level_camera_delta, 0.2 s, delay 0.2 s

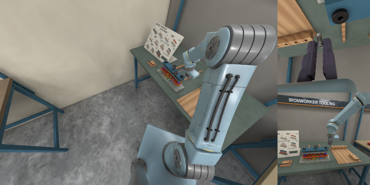R 369 517 497, 33 93 15, -43 0 90, 12. Camera 700, 0 84 54, 100 0 0

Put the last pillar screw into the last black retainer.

R477505530506495489488
